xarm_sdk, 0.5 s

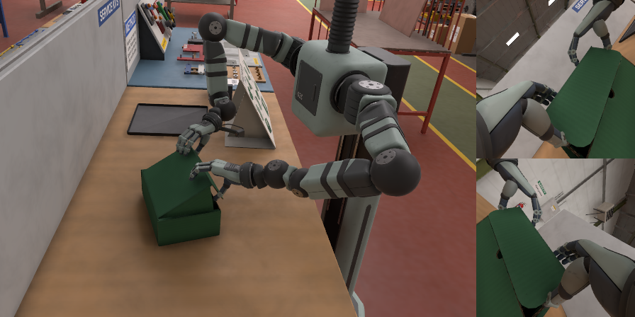R 471 0 142, 48 39 -79, 60 51 62, 69, tips -6 -4 101, 18 77 105, 4 78 105, -10 77 102. L 464 156 140, 51 -33 -80, -66 45 -61, 67, tips -3 2 102, 18 -78 106, 3 -78 105, -11 -79 102. Base. Camera 697 1050 747, -29 -82 -49, -95 30 7
right.set_servo_cartesian([471.1, 0.2, 141.7, 141.9, 0.4, 129.8])
right.set_gripper_position(723)
right.move_thumb(-6.0, -3.7, 100.7)
right.move_index(17.9, 76.9, 105.1)
right.move_middle(3.5, 78.0, 105.1)
right.move_ring(-10.3, 76.8, 102.1)
left.set_servo_cartesian([463.6, 155.6, 140.2, -142.7, 0.7, -123.7])
left.set_gripper_position(711)
left.move_thumb(-2.7, 2.0, 101.7)
left.move_index(17.5, -78.1, 105.7)
left.move_middle(3.2, -78.0, 105.2)
left.move_ring(-10.7, -78.8, 102.3)
base.move(0.0, 0.0, 0.0)

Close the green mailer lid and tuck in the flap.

right.set_servo_cartesian([470.9, 5.5, 136.2, 139.2, -0.8, 130.1])
right.set_gripper_position(592)
right.move_thumb(13.8, 7.3, 105.3)
right.move_index(17.9, 72.0, 105.6)
right.move_middle(3.5, 75.7, 105.2)
right.move_ring(-10.3, 75.8, 102.1)
left.set_servo_cartesian([462.6, 149.0, 133.1, -139.8, -0.3, -124.6])
left.set_gripper_position(570)
left.move_thumb(14.8, 0.1, 104.5)
left.move_index(17.5, -75.1, 105.7)
left.move_middle(3.2, -75.0, 105.2)
left.move_ring(-10.7, -74.9, 102.2)
base.move(-0.1, 0.1, 0.0)
